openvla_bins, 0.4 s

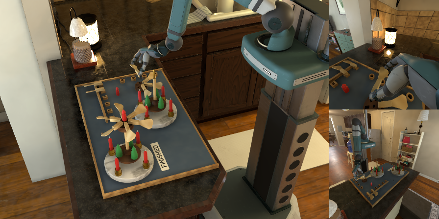R -130 -195 1774, -52 80 31, -46 -57 69, 55, tips 17 -1 125, 15 93 126, 6 45 63. Base. Camera 2008, -1 -76 -65

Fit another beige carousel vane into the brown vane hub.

129 142 143 125 130 131 107 128 128 128 128 128 128 128 128 128 128 128 128
